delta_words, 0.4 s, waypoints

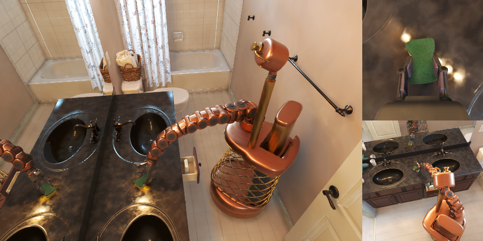R -272 1238 791, -40 81 -43, -70 3 71, 44. Camera 1445, -2 67 74, 100 2 0

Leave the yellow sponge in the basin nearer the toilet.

R left 9 up 39 away 75 tipaway 0 close 1
